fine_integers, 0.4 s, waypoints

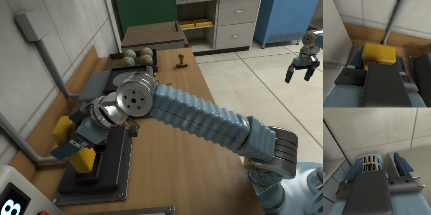R 537 -202 764, 0 0 -100, 0 -100 0, 94. L -6 765 1037, 1 87 -50, 100 -1 0, 65. Camera -297 520 1340, 78 3 -63, -4 -99 -10
53679,-20159,76393,31403,8,-32,9400,-637,76501,103714,-15914,-15811,-9190,6470

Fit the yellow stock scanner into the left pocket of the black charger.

53683,-20162,76389,31416,7,-13,9400,-429,76386,103287,-15821,-15784,-9107,5492
